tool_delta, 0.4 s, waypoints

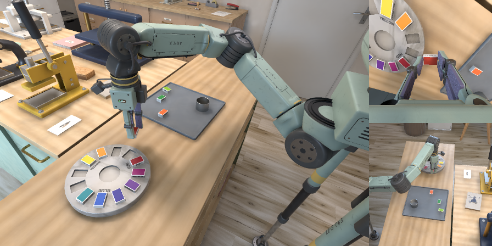R -127 390 432, 0 100 0, 6 0 100, 33. Base. Camera 466, 4 64 76, 100 -5 0

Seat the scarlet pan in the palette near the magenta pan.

R505448516501500548497 B500500500
